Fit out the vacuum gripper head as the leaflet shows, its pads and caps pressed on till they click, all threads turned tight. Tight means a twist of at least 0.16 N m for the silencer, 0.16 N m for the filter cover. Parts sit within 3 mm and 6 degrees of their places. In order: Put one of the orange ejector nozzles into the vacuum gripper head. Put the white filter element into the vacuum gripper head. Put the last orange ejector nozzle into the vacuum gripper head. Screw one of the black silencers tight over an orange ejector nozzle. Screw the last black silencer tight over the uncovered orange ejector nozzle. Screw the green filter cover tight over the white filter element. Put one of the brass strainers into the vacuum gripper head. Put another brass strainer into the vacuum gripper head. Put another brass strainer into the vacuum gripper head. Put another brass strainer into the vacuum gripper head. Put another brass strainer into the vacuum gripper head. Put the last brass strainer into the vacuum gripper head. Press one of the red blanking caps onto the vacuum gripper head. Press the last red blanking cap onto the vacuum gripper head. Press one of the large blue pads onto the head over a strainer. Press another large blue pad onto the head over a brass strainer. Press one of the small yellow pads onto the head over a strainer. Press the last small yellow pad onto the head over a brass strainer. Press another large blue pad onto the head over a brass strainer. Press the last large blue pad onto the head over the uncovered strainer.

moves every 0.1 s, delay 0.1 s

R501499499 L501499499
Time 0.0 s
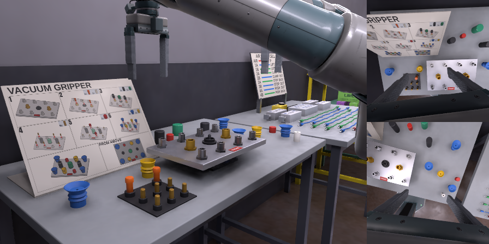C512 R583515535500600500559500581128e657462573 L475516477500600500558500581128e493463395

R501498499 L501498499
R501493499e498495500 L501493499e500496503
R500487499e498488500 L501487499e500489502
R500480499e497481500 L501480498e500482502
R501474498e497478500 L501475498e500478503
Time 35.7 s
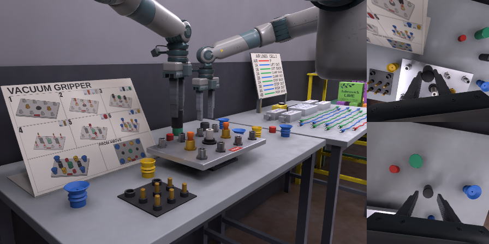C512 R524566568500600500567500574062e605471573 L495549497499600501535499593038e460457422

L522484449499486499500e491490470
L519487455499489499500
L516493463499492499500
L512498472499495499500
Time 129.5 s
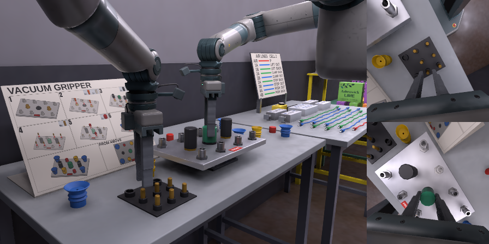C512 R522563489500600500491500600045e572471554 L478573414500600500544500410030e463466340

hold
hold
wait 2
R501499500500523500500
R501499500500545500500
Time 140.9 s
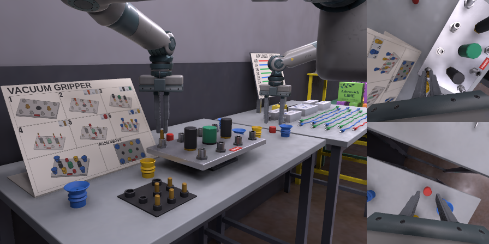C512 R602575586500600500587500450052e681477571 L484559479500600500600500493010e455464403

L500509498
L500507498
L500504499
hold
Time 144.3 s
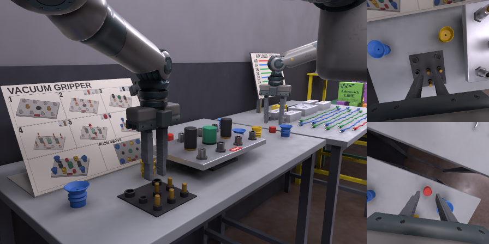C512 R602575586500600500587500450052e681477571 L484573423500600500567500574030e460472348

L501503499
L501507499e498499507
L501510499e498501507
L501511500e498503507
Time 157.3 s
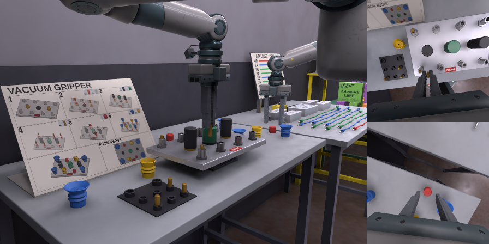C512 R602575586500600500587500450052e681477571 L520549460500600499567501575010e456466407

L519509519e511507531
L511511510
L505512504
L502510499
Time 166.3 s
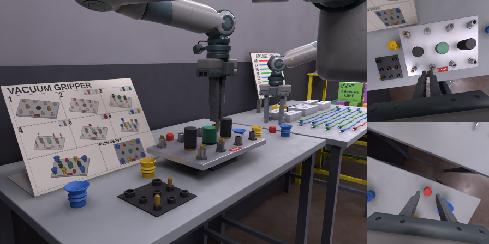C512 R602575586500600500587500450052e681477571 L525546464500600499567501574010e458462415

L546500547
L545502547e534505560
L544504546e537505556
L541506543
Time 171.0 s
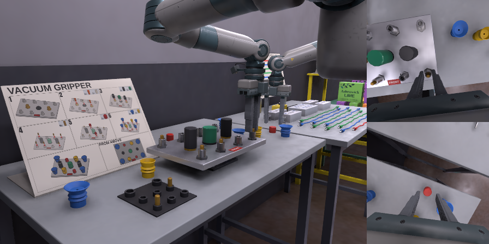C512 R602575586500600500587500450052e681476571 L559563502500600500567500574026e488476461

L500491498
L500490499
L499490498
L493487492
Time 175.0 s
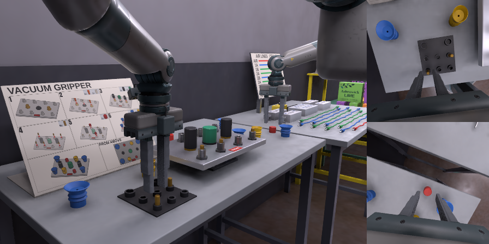C512 R602575586500600500587500450052e681477571 L486573406500600500567500574030e467468332

L501503500
L501507500
L501510500
L500511500
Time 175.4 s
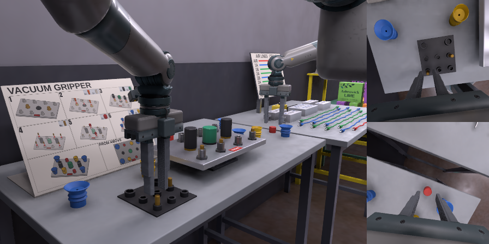C512 R602575586500600500587500450052e681477571 L486574406500600500567500574030e467469333

L500510499
L501508499
L500505499
hold
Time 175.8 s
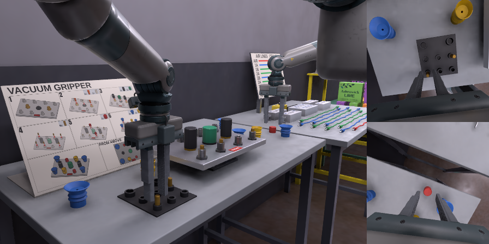C512 R602575586500600500587500450052e681477571 L486578406500600500567500574030e466470334

L500501500
hold
L501500499500500500470
L501499499
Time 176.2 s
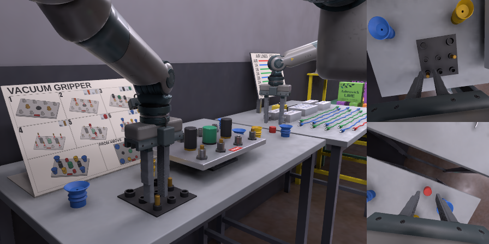C512 R602575586500600500587500450052e681477571 L486579407500600500567500574028e466471335

hold
hold
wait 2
L500495499
L501490499
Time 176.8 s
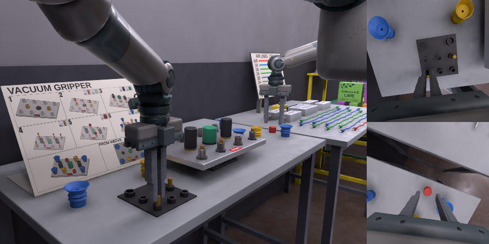C512 R602575586500600500587500450052e681477571 L486578406500600500567500574010e466471335

L501484499
L501481501
L503478507
L505475515
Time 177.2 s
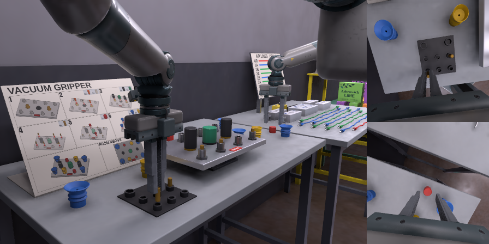C512 R602575586500600500587500450052e681477571 L486573407500600500567500574010e467469333

L507473525
L510471533
L512470541e480488547
L514469546e479485554
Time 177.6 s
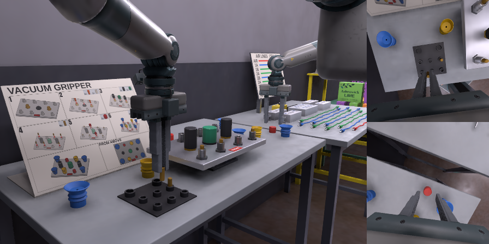C512 R602575586500600500587500450052e681477571 L488563416500600500567500574010e463467339

L515469551e480484561
L516470554e484485567
L517472557e487484570
L518475558
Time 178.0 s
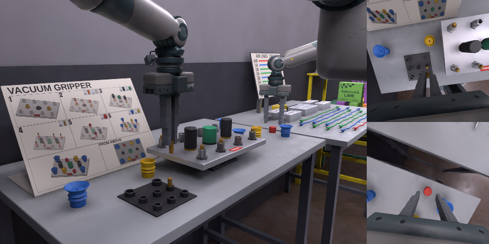C512 R602575586500600500587500450052e681477571 L492554432500600500567501574010e456462360

L519478559
L518480560
L518483561
L518487561e507492566
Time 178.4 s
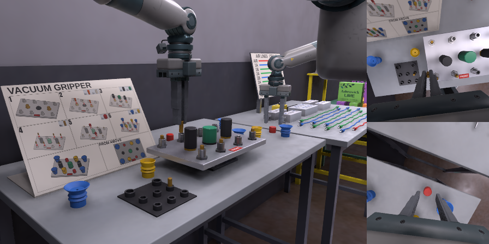C512 R602575586500600500587500450052e681477571 L498546454500600499567501574010e453457386

L519492562e511494566
L519496563e514498564
L519501562e518503563
L518504561e519506558
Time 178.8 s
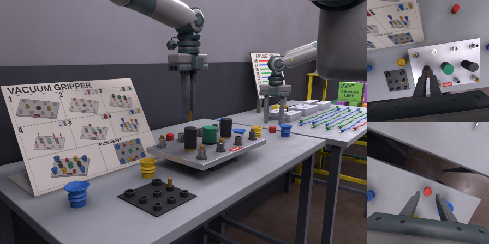C512 R602575586500600500587500450052e681477571 L505543479500600499567501574010e457454410

L517508558e521509554
L516510554e521511548
L514513548e522515544
L512514542e521514538
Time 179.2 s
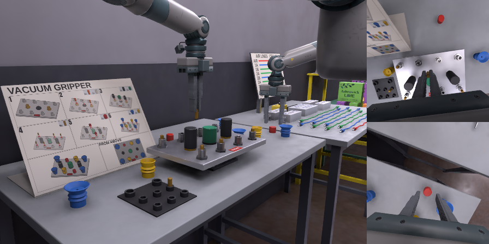C512 R602575586500600500587500450052e681476571 L511546500500600499567501574010e464457430

L509515532e517513529
L506516522
L503515512
L501514504
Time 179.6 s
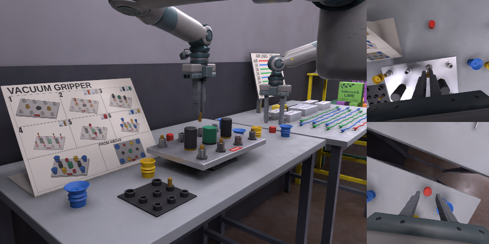C512 R602575586500600500587500450052e681476571 L514551512500600499567501574010e470461442

L500510500
L500507499
L500503499
hold
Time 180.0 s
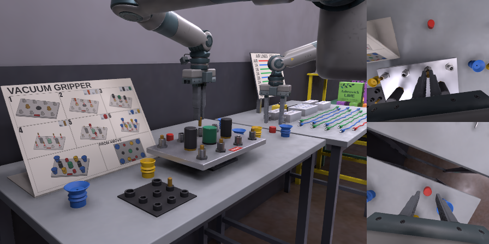C512 R602575586500600500587500450052e681476571 L514555513500600500567500574010e471464443

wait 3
L500499498
L500499497
hold
hold
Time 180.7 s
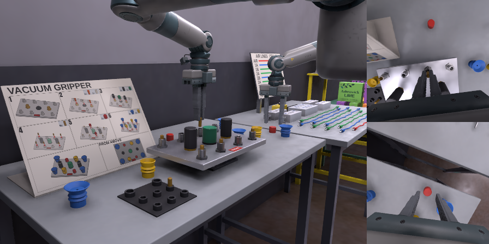C512 R602575586500600500587500450052e681476571 L514555513500600500567500574010e471465443

hold
L499500499
L500501499
L500502499
L500503499
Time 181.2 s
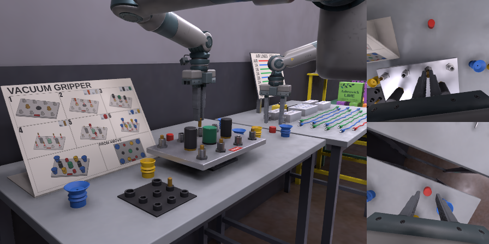C512 R602575586500600500587500450052e681476571 L514556513500600500567500574010e471465443

L500504499
L500505498
L500504498
hold
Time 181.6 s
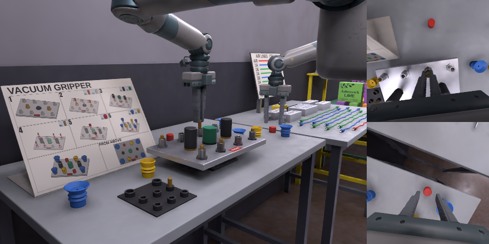C512 R602575586500600500587500450052e681476571 L514557513500600500567500574010e471466443

L500501498
hold
hold
L500503498
L500508498
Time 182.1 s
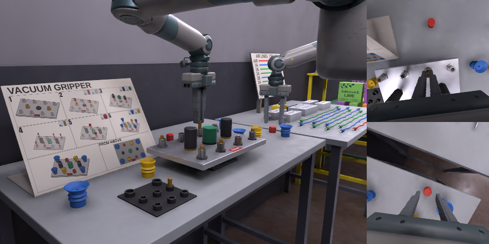C512 R602575586500600500587500450052e681476571 L514558513500600500567500574010e471466443

L500510498
L500510498
L500507498
hold
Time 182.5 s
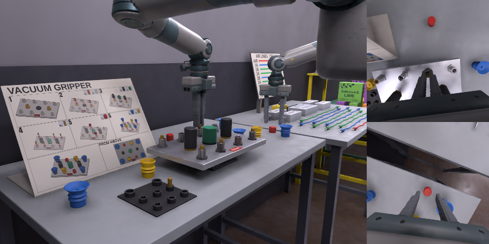C512 R602575586500600500587500450052e681476571 L514562513500600500567500574010e472469443

L500501498
hold
hold
L500500498500500500516
hold
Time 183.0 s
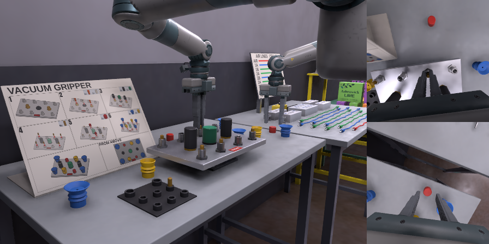C512 R602575586500600500587500450052e681476571 L514562513500600500567500574015e472469443

hold
hold
L501496499
L501492499
L500489499
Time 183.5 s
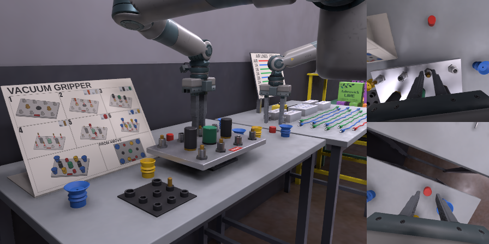C512 R602575586500600500587500450052e681476571 L514563512500600500567500574026e472469443

L500490499
L499489495
L498486489e496489495
L495482480
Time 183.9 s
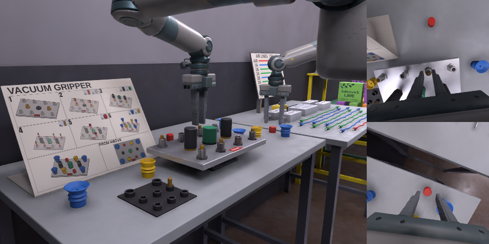C512 R602575586500600500587500450052e681476571 L514559512500600500567500574026e471467443

L492480471
L489481461500500500504
L487482454
L485485447
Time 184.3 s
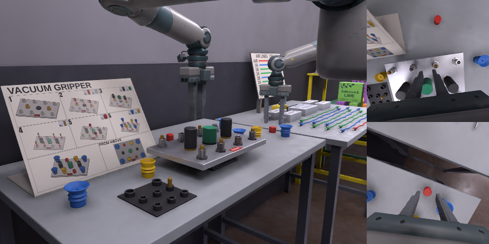C512 R602575586500600500587500450052e681476571 L512553504500600500567500574030e466462435

L484486443e479489451
L483490439e480491446
L482494437e481493441
L481500435e484497439
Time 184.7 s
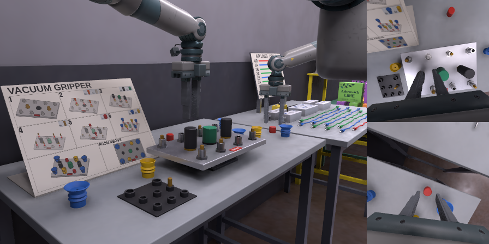C512 R602575586500600500587500450052e681476571 L506548482500600501567500574030e459458417

L481504435
L481511436
L482517438
L483522442
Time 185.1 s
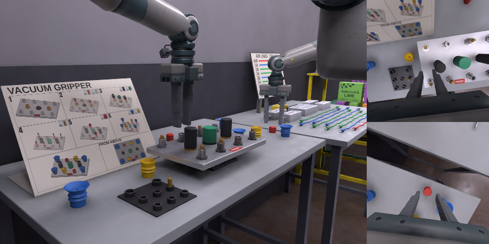C512 R602575586500600500587500450052e681476571 L499550459500600501567500574030e454458394

L484526446
L486528451e503513450
L488530456
L491529464
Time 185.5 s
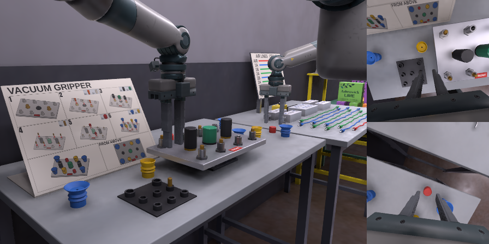C512 R602575586500600500587500450052e681476571 L494560440500600500567500574030e454464372

L493528473
L495525483
L497521490
L500515496
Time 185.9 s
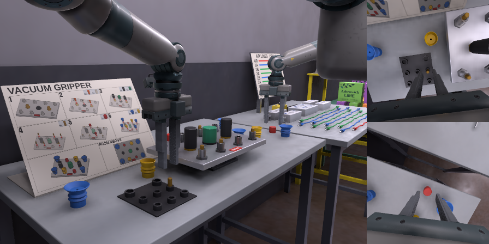C512 R602575586500600500587500450052e681476571 L491570432500600500567500574030e456469362

hold
hold
hold
hold
hold
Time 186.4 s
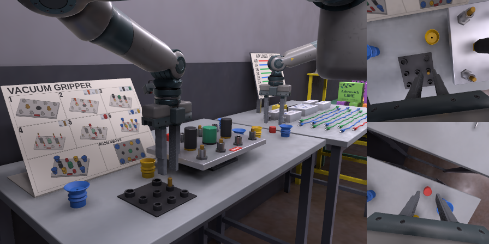C512 R602575586500600500587500450052e681476571 L491572431500600500567500574030e456471362

hold
L500500500
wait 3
L501503500
L501507500
L501511500
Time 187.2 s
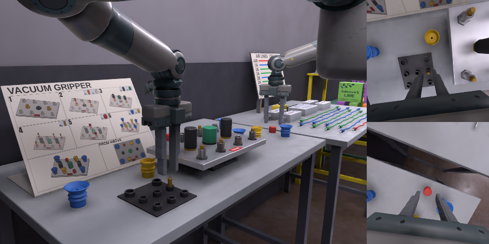C512 R602575586500600500587500450052e681476571 L491573431500600500567500574030e456471362

L500512500
L500510499
L501508499
L500505499
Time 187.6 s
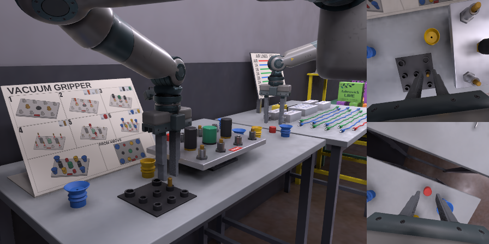C512 R602575586500600500587500450052e681476571 L491576432500600500567500574030e456474363

hold
hold
hold
L501500499500500500470
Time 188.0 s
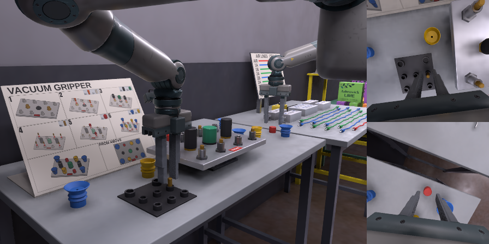C512 R602575586500600500587500450052e681476571 L491578432500600500567500574030e456474364

hold
hold
hold
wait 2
L500495499
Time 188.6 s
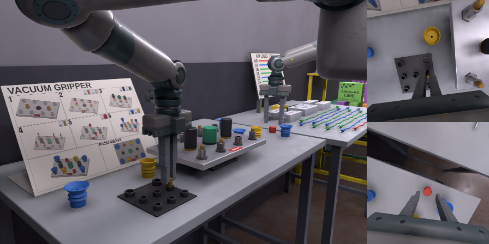C512 R602575586500600500587500450052e681476571 L491578432500600500567500574010e456474364

L500489499e499492500
L500484499e499489499
L501481500e499489499
L504477504e498488503
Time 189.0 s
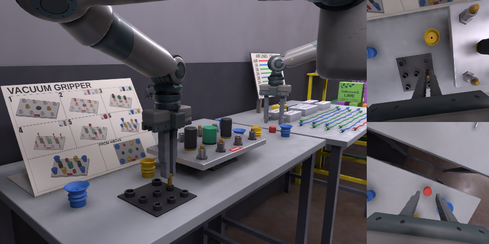C512 R602575586500600500587500450052e681476571 L491575432500600500567500574010e456472363

L506472510e497486510
L509468517e496484520
L512465523e495482527
L516464530
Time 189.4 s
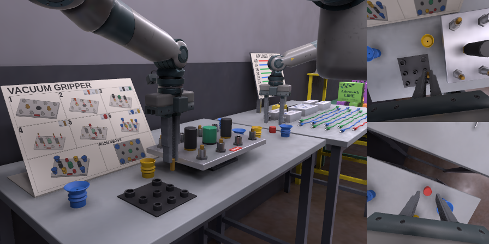C512 R602575586500600500587500450052e681476571 L493565436500600500567500574010e455468366

L518464535
L520464540
L521465544
L522469548e503479559
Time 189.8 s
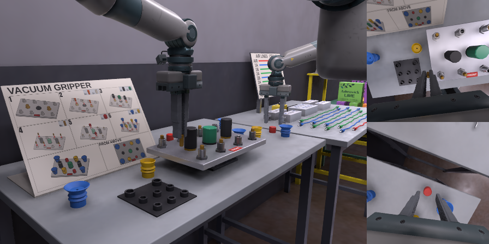C512 R602575586500600500587500450052e681476571 L499552449500600500567500574010e453461380

L523472552
L524478555
L525483558
L525489559
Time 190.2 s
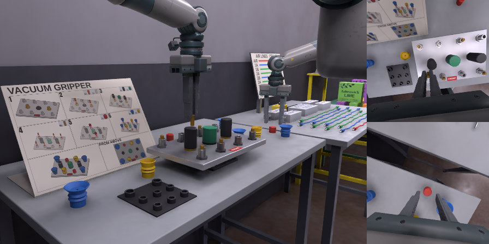C512 R602575586500600500587500450052e681476571 L507543468500600499567501574010e455454402

L524494560
L524499560e523501559
L523502561e527503559
L523505561e529505556
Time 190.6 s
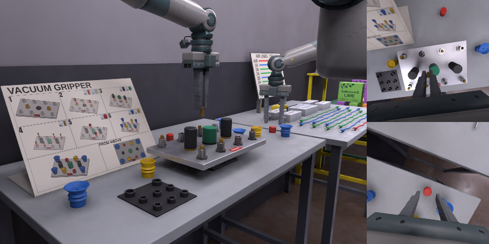C512 R602575586500600500587500450052e681476571 L515541491500600499567501574010e462454425

L523508560
L522511557
L521512554
L518513548
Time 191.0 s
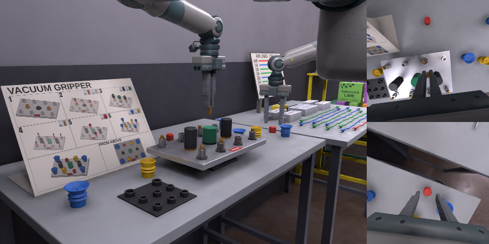C512 R602575586500600500587500450052e681477571 L523544512500600498567501574010e472456445

L515514542
L512515532
L509516523
L504515512
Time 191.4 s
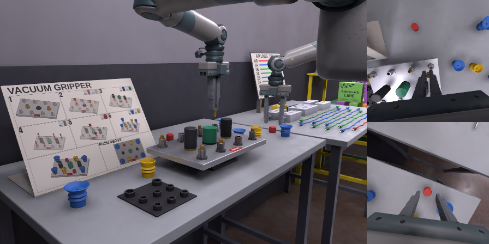C512 R602575586500600500587500450052e681477571 L529550527500600499567501574010e482462457

L501514504e505508504
L500510500
L500507499
hold
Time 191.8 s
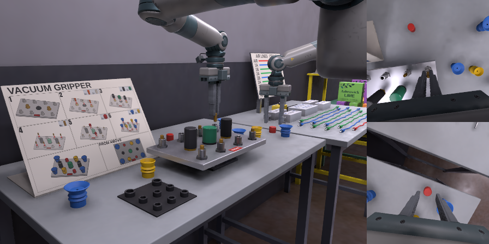C512 R602575586500600500587500450052e681476571 L529554530500600500567500574010e485465460

hold
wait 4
L499499497
hold
hold
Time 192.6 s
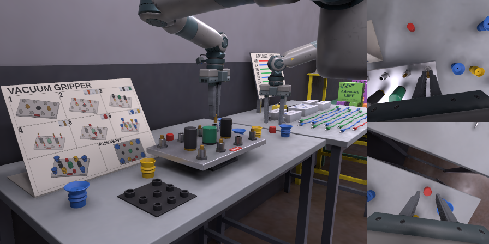C512 R602575586500600500587500450052e681476571 L529555530500600500567500574010e485466460

hold
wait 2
L501501499
L501502499
L501504499
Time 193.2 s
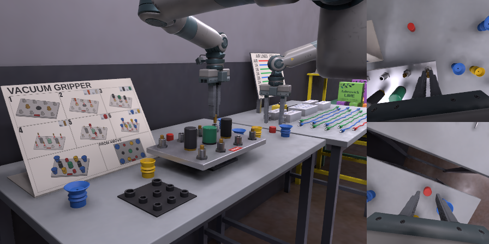C512 R602575586500600500587500450052e681476571 L529556529500600500567500574010e485466460

L500504499
L500505499
hold
L500502498
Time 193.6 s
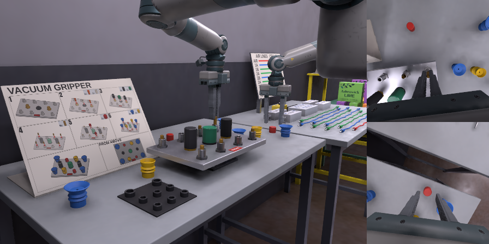C512 R602575586500600500587500450052e681476571 L529558530500600500567500574010e485467460

hold
hold
hold
L500503498
L500507498
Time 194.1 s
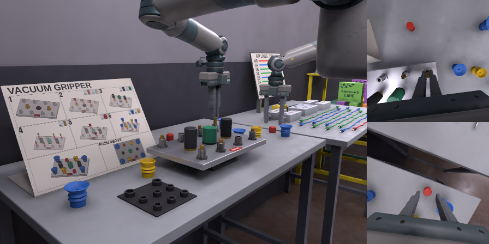C512 R602575586500600500587500450052e681476571 L529558530500600500567500574010e485468460

L500510498
L500510498
L500507498
L500504498
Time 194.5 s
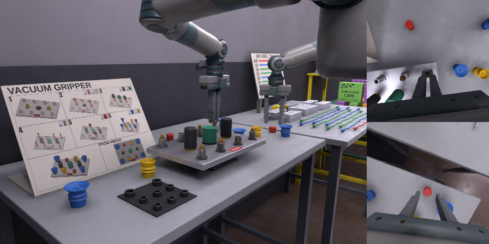C512 R602575586500600500587500450052e681476571 L529562529500600500567500574010e486470460

hold
hold
hold
R501504501
R501510503
